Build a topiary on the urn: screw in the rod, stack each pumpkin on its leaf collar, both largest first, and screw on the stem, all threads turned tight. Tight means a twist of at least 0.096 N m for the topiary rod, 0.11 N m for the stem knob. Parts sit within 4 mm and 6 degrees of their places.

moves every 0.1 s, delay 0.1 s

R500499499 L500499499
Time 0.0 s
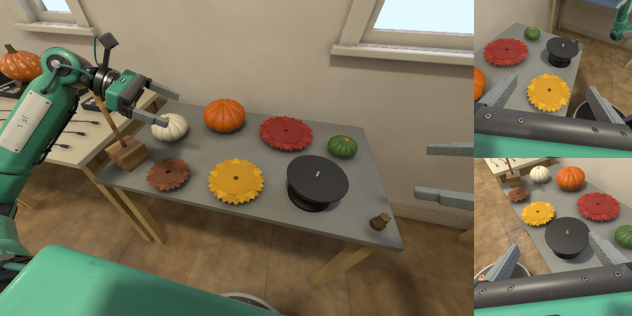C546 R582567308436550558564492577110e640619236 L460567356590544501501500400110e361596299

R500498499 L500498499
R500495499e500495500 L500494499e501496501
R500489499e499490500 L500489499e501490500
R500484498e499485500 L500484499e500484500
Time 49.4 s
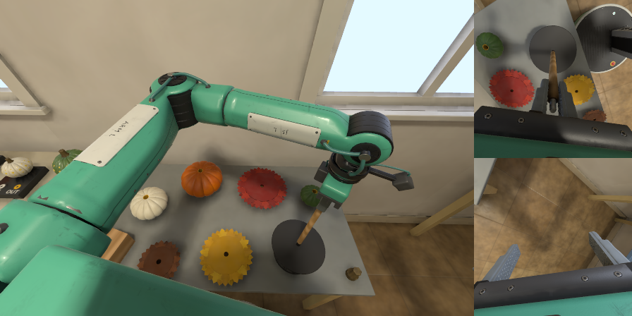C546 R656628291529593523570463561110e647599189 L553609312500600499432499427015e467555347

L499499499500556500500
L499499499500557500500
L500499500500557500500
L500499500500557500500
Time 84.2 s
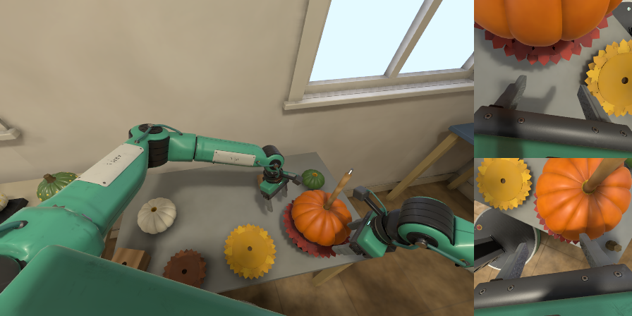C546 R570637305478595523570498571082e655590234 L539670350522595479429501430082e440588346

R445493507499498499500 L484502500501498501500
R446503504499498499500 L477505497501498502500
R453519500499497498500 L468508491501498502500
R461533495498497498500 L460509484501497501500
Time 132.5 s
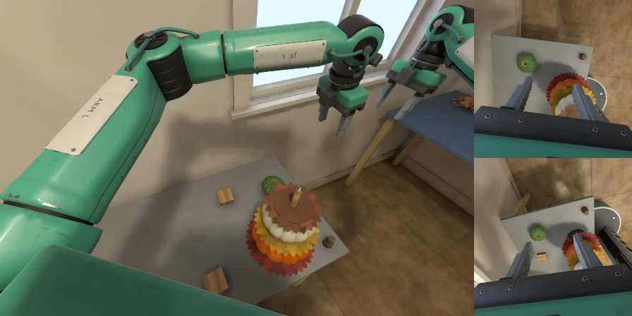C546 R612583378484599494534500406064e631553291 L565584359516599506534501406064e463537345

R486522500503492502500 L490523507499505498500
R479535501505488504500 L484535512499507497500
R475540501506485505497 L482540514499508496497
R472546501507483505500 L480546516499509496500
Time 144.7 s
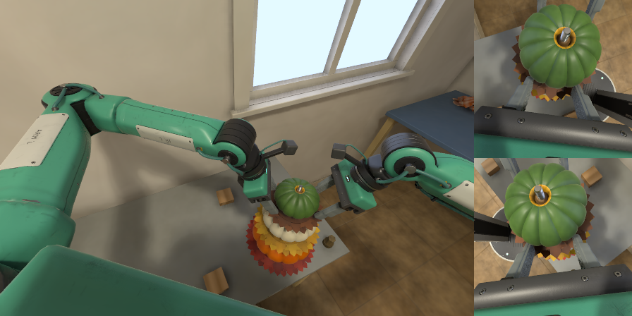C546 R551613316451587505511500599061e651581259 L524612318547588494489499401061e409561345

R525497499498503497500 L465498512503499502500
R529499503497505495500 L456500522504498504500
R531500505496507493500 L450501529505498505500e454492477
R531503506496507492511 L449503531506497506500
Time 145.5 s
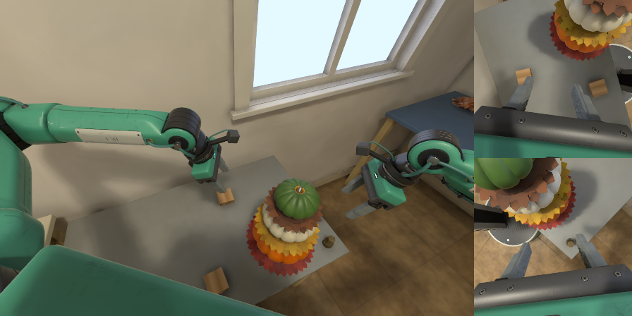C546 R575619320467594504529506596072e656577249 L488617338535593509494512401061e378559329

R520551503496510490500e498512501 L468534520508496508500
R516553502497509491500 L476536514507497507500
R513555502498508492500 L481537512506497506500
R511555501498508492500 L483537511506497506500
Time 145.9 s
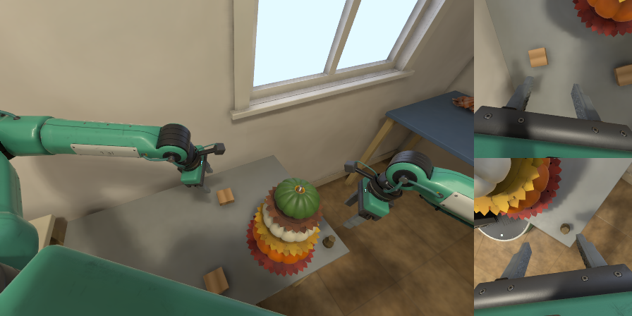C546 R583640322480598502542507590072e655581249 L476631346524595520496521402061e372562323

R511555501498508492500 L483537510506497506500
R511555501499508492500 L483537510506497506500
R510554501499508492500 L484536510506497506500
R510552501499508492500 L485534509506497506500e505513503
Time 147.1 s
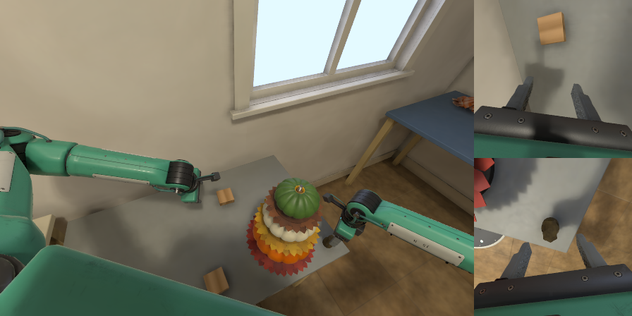C546 R591681323500600500560500580072e648597254 L464659355508593535499536407061e373574323

R496522497
R497528498
R499530498e492511506
R499526499500500500500
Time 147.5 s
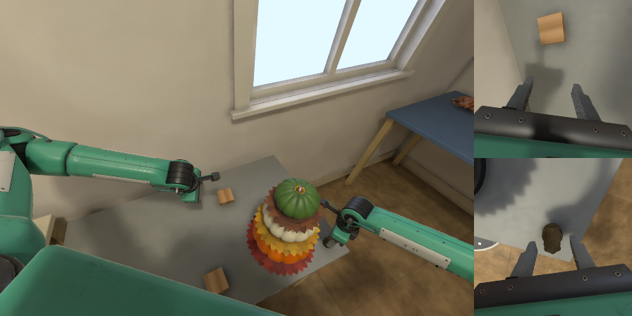C546 R590691322500600500560500580052e646601254 L464659355508593535499536407061e373573323

R500518499
R500510499
R500504499
hold
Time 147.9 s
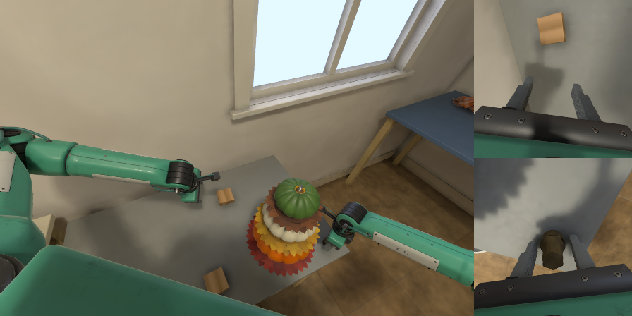C546 R590698322500600500560500580052e644604255 L464659355508593535499536407061e373573323

hold
R500499499500500500481
hold
hold
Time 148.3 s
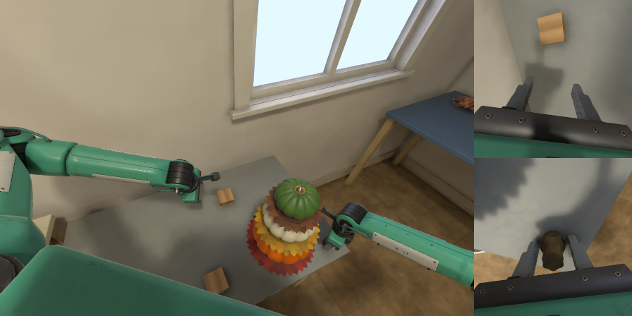C546 R590698322500600500560500580038e643605255 L464659355508593535499536407061e373573323

hold
R500498500
R500494500500500500494
R500488499
R500474499
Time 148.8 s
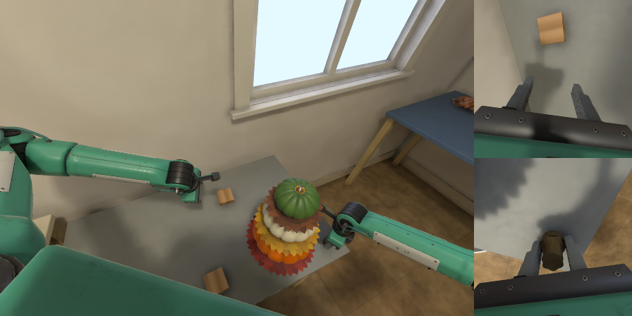C546 R590697322500600500560500580037e644604255 L464659355508593535499536407061e373573323

R499461499
R500452499
R500451499
R500451499
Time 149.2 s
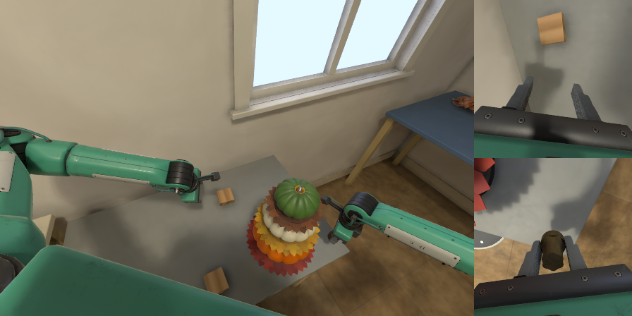C546 R590681322500600500560500580037e647598254 L464659355508593535499536407061e373573323

R499454499
R500469499
hold
hold
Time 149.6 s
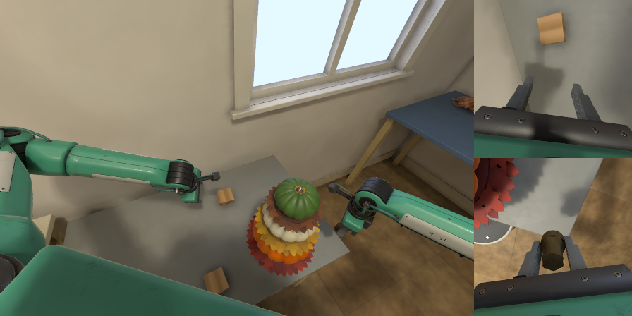C546 R590665322500600500560500580037e650592253 L464659355508593535499536407061e373573323

R499500499
R499498499500499500500
R497489498500496500500
R495478498500492500500
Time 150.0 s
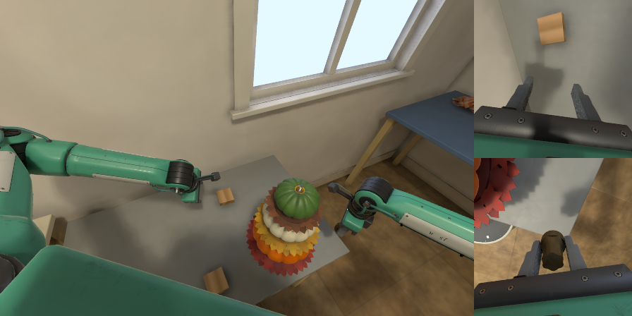C546 R590665322500600500559500581037e650592253 L464659355508593535499536407061e373573323

R493465499500487500500
R491456499500483500500e503481508
R490451498500481500500
R490450498500481500500
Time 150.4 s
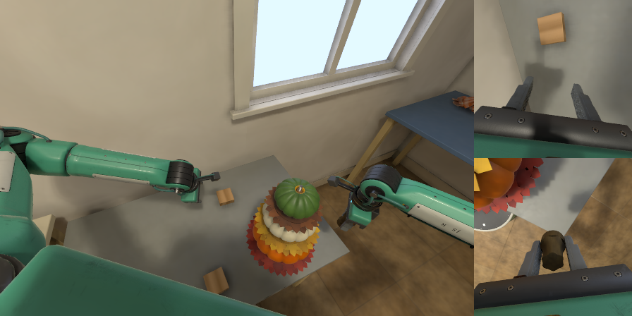C546 R586650322500600500542500591037e651587255 L464659355508593535499536407061e373574323

R490451498500481500500
R490450498500481500500
R489450498499481500500
R489451498499481500500
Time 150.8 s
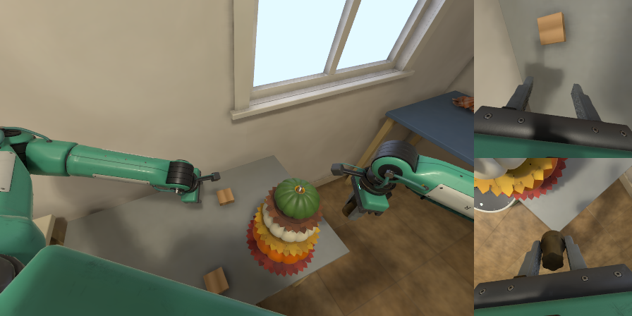C546 R582629322500600500516499599037e652579258 L464659355508593535499536407061e373574323

R489451499500481500500
R490451498500481500500e497477514
R490450498500481500500
R489450498500481500500e496473514
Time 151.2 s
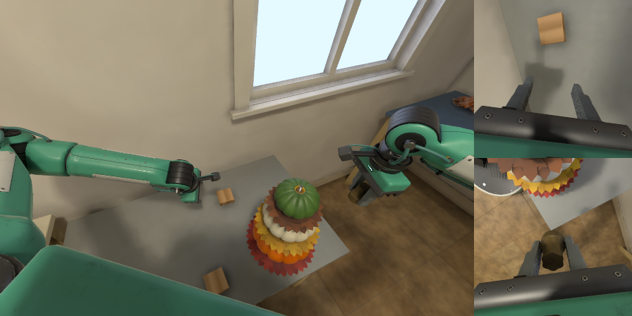C546 R578609321501600500488500599037e651570264 L464659355508593535499536407061e373573323

R488452498500480501500e494466514
R486455498500481500500e494461512
R482459497500481500500e490464515
R478465497500481500500e487468517
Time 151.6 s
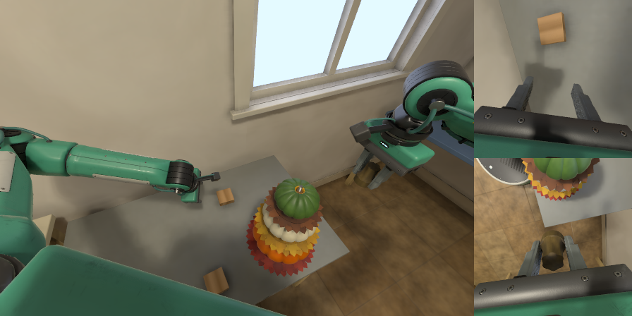C546 R573590321500600501461500592037e649557269 L464659355508593535499536407061e373574323

R473472497499481500500e485472519
R469476497500481500500e483479522 L500499499
R464482496500481500500e479481525
R460487496500481501500e476478525
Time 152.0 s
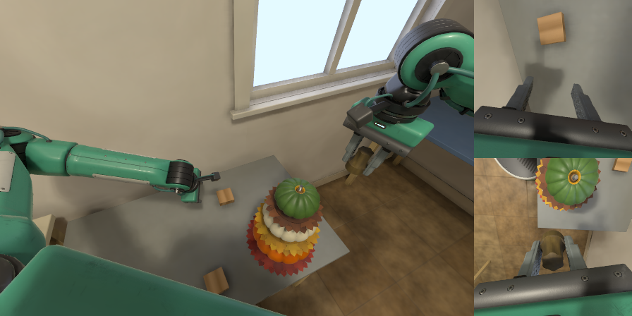C546 R561578320501600500437500578037e643544276 L464659355508593535499536407061e373574323

R456493496500481501500e473481527
R455497496500482501500e470487529
R462499496500485500500e472495527
R471499497500485500500e478499521
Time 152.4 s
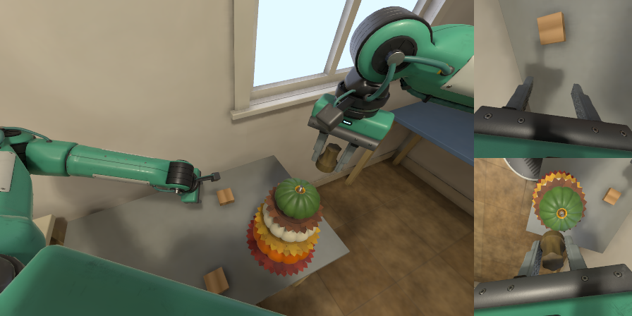C546 R543576319500600500419500558037e632537288 L464659354508593535499536407061e373574323

R485499497500473501500e488507513
R496500498500458501500e496511507
R501500498500450501500e500501500
R502500498500449500500e500498499
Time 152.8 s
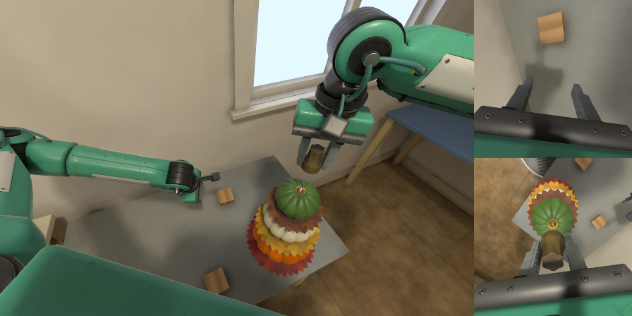C546 R537576318500600500401500516037e626538294 L464659354508593535499536407061e374574323

R501499498500449500500
R500498499500448500500e500499500
R500499499500448500500e500496499
R501499499501451500500
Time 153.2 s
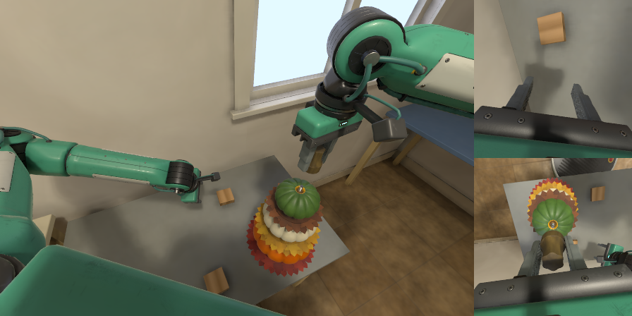C546 R537576318500600500416500445037e626538294 L464659354508593535499536407061e373574323

R501500498501468500500
R501499499500488500500
hold
hold
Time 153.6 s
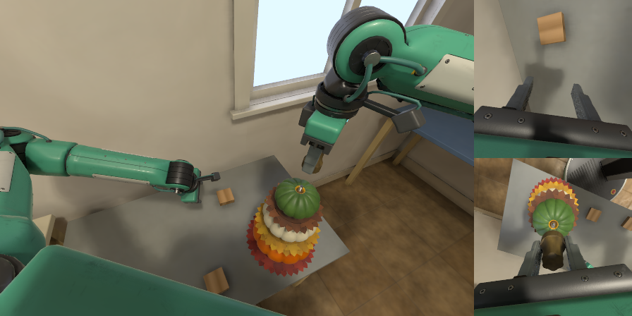C546 R537576318500600500443500418037e626539294 L464659354508593535499536407061e373574323

hold
hold
R501500498
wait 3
R501507498
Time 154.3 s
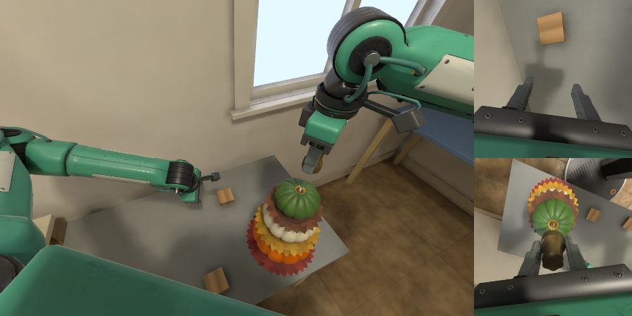C546 R537576318500600500443500418037e626539294 L464659354508593535499536407061e373574323

R501516499
R500525499e503512501
R500530499501500500500
R500528499
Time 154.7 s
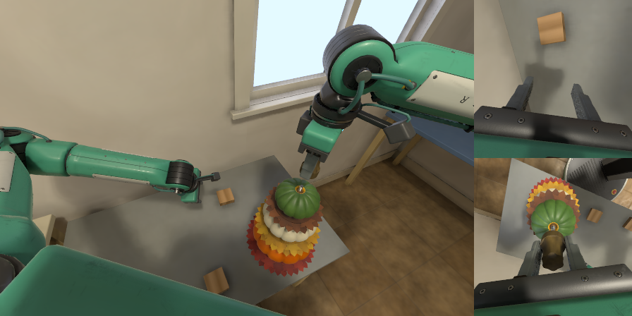C546 R537582318500600500443500418037e626542294 L464659354508593535499536407061e373574323

R500523499
R500516499
R501511498
R501508498
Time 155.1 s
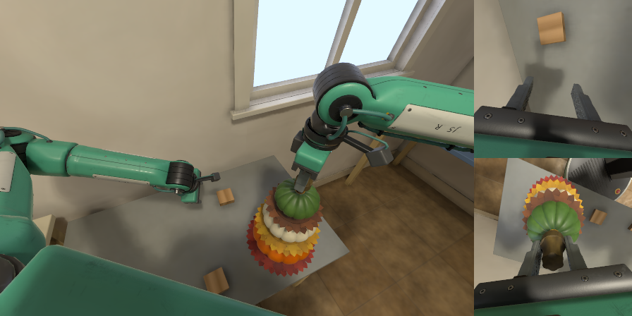C546 R537593318500600501443500418037e627548295 L464659354508593535499536407061e373574323

R500507499
R500506499
R500505498
hold
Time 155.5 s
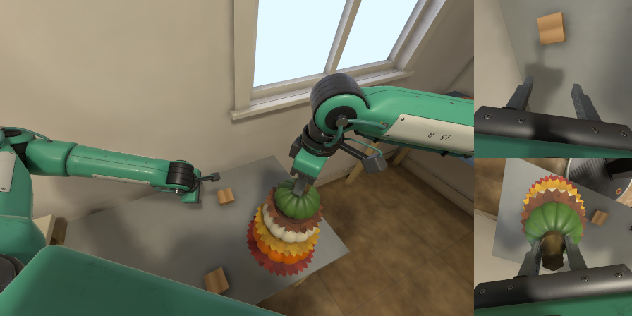C546 R537596318500600501443500418037e627550295 L464659354508593535499536407061e373574323

hold
R501503499500521500500
R501503498500543500500e500495499
R501503498500554500500
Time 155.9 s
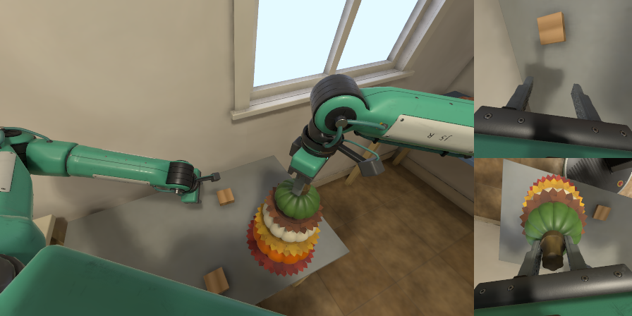C546 R537596318500600501428501430036e627550295 L464659355508593535499536407061e374574323

R501503498500555501500
R500503498500555501500
R500502498499555501500e499493499
R500502498499554501500
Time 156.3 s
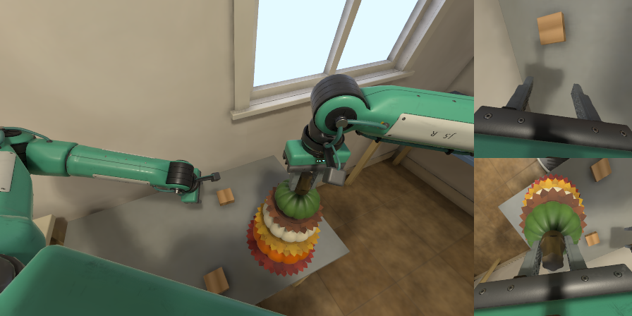C546 R537596318500600501400500502036e628547294 L464659355508593535499536407061e373574323

R500502498500554500500
R500502498500555500500
R499502498500555501500e499494499
R499502498500555501500
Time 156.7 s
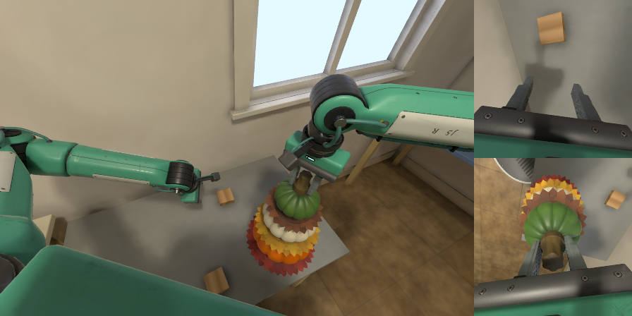C546 R537596318500600501430500571036e627543294 L464659355508593535499536407061e373574323

R499502498500555501500
R499502499500554500500e499492499
R499502499500555500500
R499502499500555500500
